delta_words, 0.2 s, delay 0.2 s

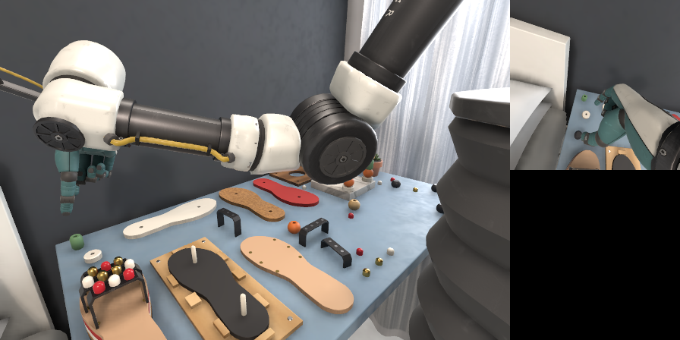R -313 179 408, -28 95 -13, -42 0 91, 42, tips 15 8 125, 15 85 125, 6 44 74, -10 40 66, -22 39 59. Base. Camera 346, -1 33 94, 100 4 0

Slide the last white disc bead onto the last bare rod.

R left 17 down 55 away 26 cw 1 open 1t500500500m500500500r500500499l500500500 B500500500
